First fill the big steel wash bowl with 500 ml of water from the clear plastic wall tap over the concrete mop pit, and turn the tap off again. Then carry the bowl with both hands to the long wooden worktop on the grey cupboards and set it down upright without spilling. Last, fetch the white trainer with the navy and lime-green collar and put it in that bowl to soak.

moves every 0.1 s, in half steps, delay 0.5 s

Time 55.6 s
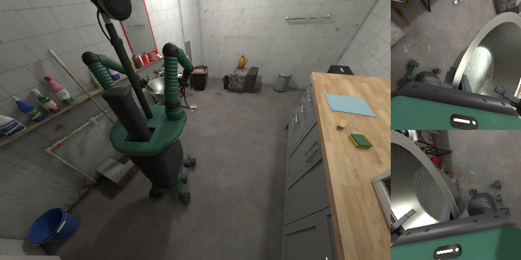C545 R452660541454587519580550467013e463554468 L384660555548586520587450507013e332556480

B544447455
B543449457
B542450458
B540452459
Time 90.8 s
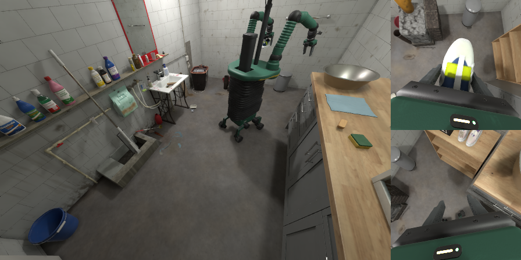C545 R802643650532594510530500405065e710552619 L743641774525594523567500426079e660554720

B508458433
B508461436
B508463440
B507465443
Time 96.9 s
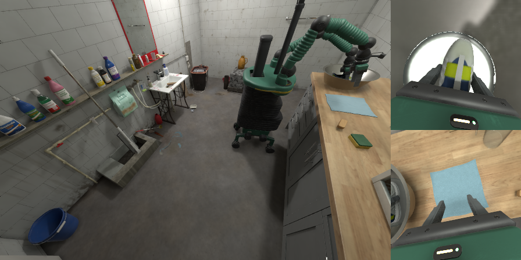C545 R788643486530594485455500411065e701552527 L846678556530594484454500411079e771583615

hold
hold
L495488503
L491476505
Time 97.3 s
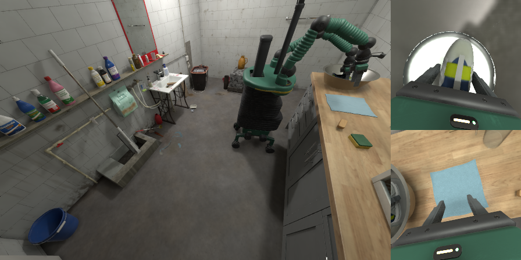C545 R788643486530594485455500411065e701552527 L846679556530594484454500411096e771583615

L485456509
L478438511500502500500
L474424513
L472418516
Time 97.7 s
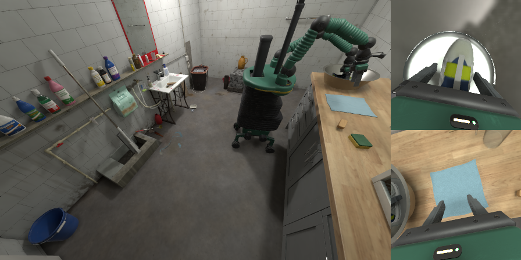C545 R788643486530594485455500411065e701552527 L846678556530594484454500411106e771583615

L472418519
L468422523
L460434537
L453446555
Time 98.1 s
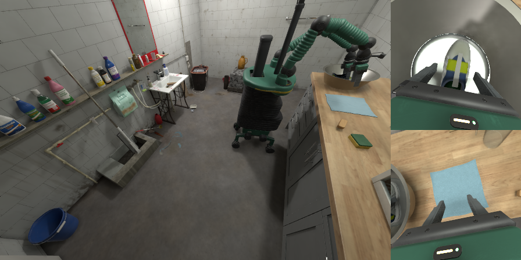C545 R788643486530594485455500411065e701552527 L843669558530594484453500412106e768578617

L446458570
L441464579
L438468583
L438470583
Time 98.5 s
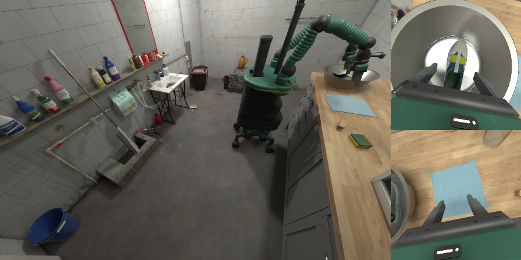C545 R788643486529594485455500411065e701552527 L837653562531594484453500412106e759569621

L440472580
L443472577
L452478562
L466484545
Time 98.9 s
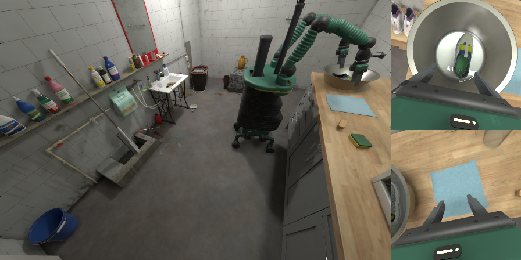C545 R788643486529594485455500411065e701552527 L826645576531594484453500412106e745559628

L480490525
hold
hold
hold
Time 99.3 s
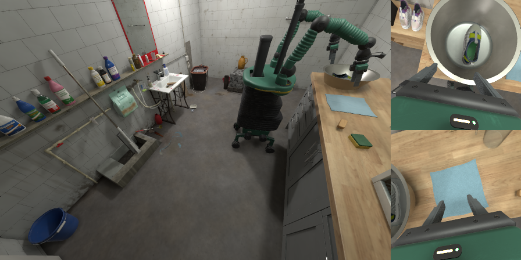C545 R788643486529594485455500411065e701552527 L814639592531594484453501412106e726551630

hold
hold
hold
hold
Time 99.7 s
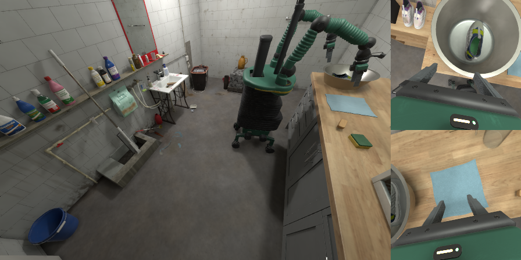C545 R788643486530594485455500411065e701552527 L811638596530594484453500412106e719550628

hold
hold
hold
hold
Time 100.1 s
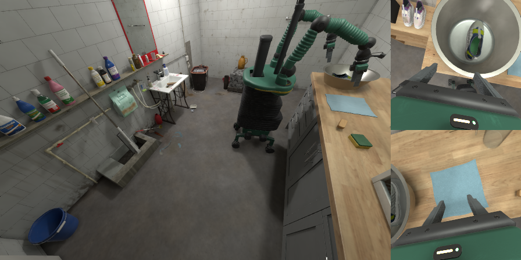C545 R788643486530594485455500411065e701552527 L811638596530594484453500412106e719550628

hold
hold
hold
hold
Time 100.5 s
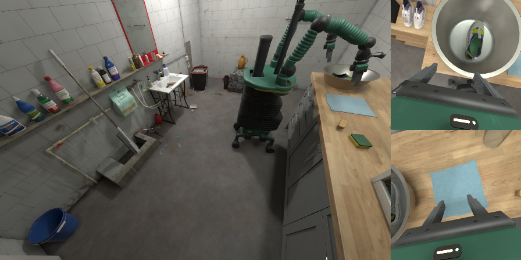C545 R788643486530594485455500411065e701552527 L811638596530594484453500412106e719550628

hold
hold
hold
hold
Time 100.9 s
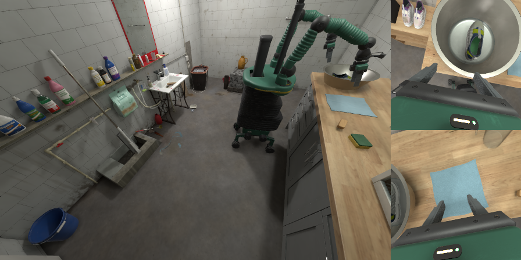C545 R788643486530594485455500411065e701552527 L811638596530594484453500412106e719550628

hold
